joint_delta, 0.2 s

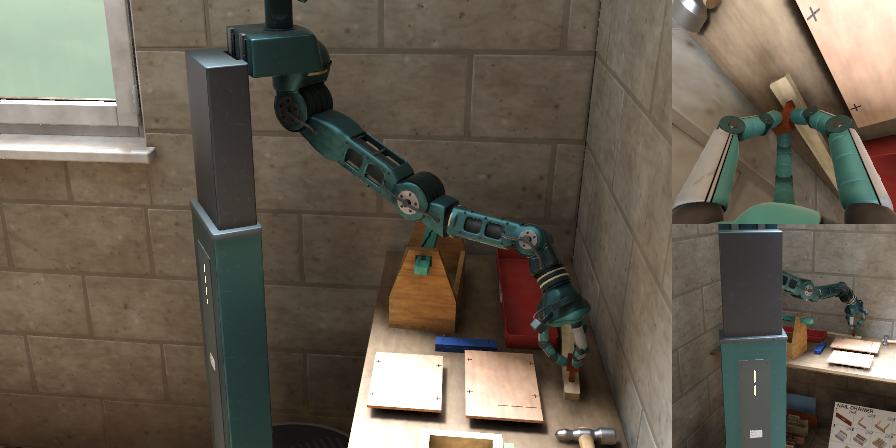R joints 58 57 31 -27 -46 -127, 415 -589 73, 20 -16 -97, 11 98 -14, 13, tips 0 -12 151, 15 9 152, -13 8 152. Torso joints 647. Base. Camera -508 -1661 921, 34 86 -38, 93 -38 -1

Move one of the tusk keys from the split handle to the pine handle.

R509505486497514500487t499511495i492496497m513489492 B500500500
